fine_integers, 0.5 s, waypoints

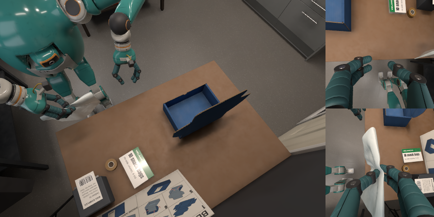R 507 53 240, 12 48 -87, 99 0 14, 0, tips 0 -6 146, 12 5 148, -12 6 148. L 446 302 175, 32 -18 -93, -6 -98 17, 35, tips 0 27 146, 12 -26 147, -12 -25 147. Base. Camera 881 234 808, -35 20 -92, 47 88 1
50679,5329,24048,-19562,-20261,-6479,0,0,-649,14642,1151,549,14772,-1152,631,14754,44636,30233,17470,29169,-493,4925,3540,0,2699,14565,1152,-2556,14656,-1151,-2547,14654,0,0,0

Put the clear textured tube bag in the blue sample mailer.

50672,5368,24047,-19566,-20261,-6476,41,0,767,13998,1151,-560,14287,-1152,-473,14265,44630,30276,17454,29170,-491,4917,3569,0,2709,14562,1152,-2590,14664,-1151,-2580,14662,430,1976,0
